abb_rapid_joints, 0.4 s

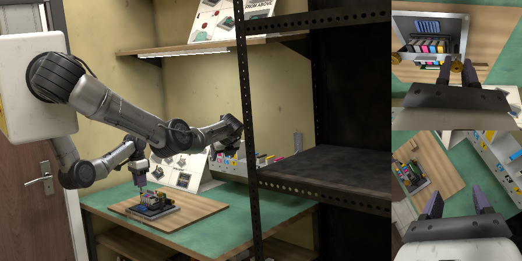R joints 50 -7 -33 42 58 -63 119, 660 87 246, 15 69 -71, 98 -21 0, 62. L joints 10 -6 29 96 -11 -102 154, 418 370 122, 0 0 -100, -8 100 0, 25. Torso joints 604. Base. Camera -185 -1355 678, 45 87 -20, 87 -47 -10
T_ROB_R: MoveAbsJ [50.0,-7.4,-32.9,41.7,58.0,-62.6,119.3], vmax, fine, tool0;
T_ROB_R: g_MoveTo 61.8;
T_ROB_L: MoveAbsJ [10.5,-6.1,29.4,95.7,-10.7,-101.8,154.0], vmax, fine, tool0;
T_ROB_L: g_MoveTo 24.9;
Set_torso [604.0];
Set_base [0.0,0.0,0.0];

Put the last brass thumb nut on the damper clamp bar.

T_ROB_R: MoveAbsJ [50.0,-7.3,-32.9,41.8,58.0,-62.7,119.4], vmax, fine, tool0;
T_ROB_L: MoveAbsJ [11.2,-7.6,31.5,94.6,-12.5,-100.1,152.2], vmax, fine, tool0;
T_ROB_L: g_MoveTo 15.0;
Set_base [0.0,-0.1,0.0];
